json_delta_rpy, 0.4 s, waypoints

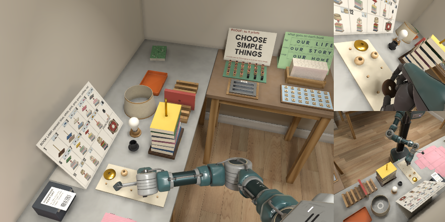R 582 -250 68, 1 1 -100, 63 -78 0, 23, tips 16 20 106, 17 73 108, 6 44 68, -9 40 60, -21 39 54. Base. Camera 190 185 1054, 38 -61 -69, -86 -52 -1

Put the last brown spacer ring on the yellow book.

{"arm": {"position": {"x": -8.1, "y": -17.6, "z": 93.8}, "rotation": {"roll": -0.3, "pitch": 0.2, "yaw": 17.1}, "grip": 0.08, "thumb": {"thumb_x": 0.1, "thumb_y": 3.2, "thumb_z": -0.9}, "index": {"index_x": 0.0, "index_y": -3.8, "index_z": -1.0}, "middle": {"middle_x": 1.0, "middle_y": 0.0, "middle_z": -2.6}, "ring": {"ring_x": -0.5, "ring_y": 0.6, "ring_z": -1.2}, "little": {"little_x": -0.2, "little_y": 1.4, "little_z": -2.0}}, "base": {"forward": 0.0, "left": -0.1, "turn_left": 0.0}}
